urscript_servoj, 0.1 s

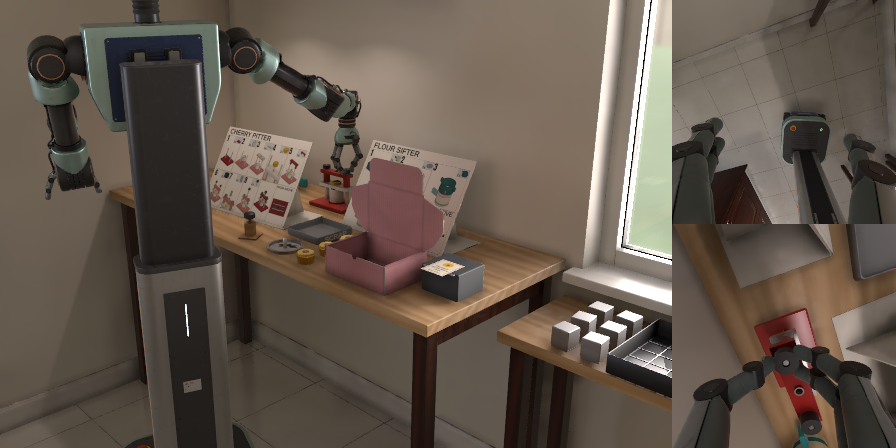R joints 17 56 52 53 -84 -127, 410 -684 149, 0 1 -100, -10 99 1, 17, tips 0 -17 144, 12 18 146, -12 16 146. L joints 13 -5 101 -5 -114 89, 472 211 159, 0 0 -100, 0 -100 0, 126, tips 0 75 145, 12 -74 147, -12 -74 147. Torso joints 901. Base. Camera -1878 270 796, 88 -35 -32, -37 -93 -1
servoj([0.2936, 0.9739, 0.9073, 0.9261, -1.4664, -2.2090]) # right
rq_move(220) # right
set_thumb([0.000, -0.017, 0.144]) # right
set_index([0.012, 0.018, 0.146]) # right
set_middle([-0.012, 0.016, 0.146]) # right
servoj([0.2206, -0.0862, 1.7630, -0.0912, -1.9827, 1.5531]) # left
rq_move(0) # left
set_thumb([0.000, 0.075, 0.145]) # left
set_index([0.012, -0.074, 0.147]) # left
set_middle([-0.012, -0.074, 0.147]) # left
set_torso([0.901])
set_base([0.000, 0.000, 0.0000])

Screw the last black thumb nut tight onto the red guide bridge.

servoj([0.2811, 0.9794, 0.9239, 0.9277, -1.4678, -1.6743]) # right
rq_move(250) # right
set_thumb([0.000, -0.002, 0.138]) # right
set_index([0.012, 0.005, 0.142]) # right
set_middle([-0.012, 0.004, 0.142]) # right
servoj([0.2196, -0.0846, 1.7639, -0.0893, -1.9825, 1.5535]) # left
